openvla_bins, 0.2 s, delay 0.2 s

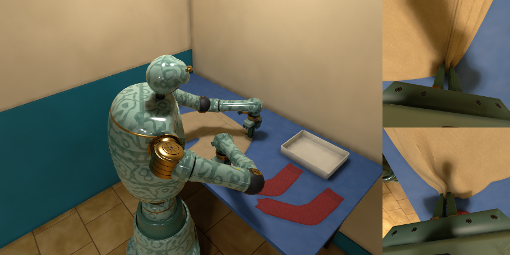R 153 230 1281, 3 79 61, 77 -40 49, 5. L 355 45 1512, 3 79 61, 77 -41 50, 10. Base. Camera 1778, -4 -80 -61

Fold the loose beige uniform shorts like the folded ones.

128 129 128 128 128 128 0 128 128 128 128 128 128 13 128 128 128
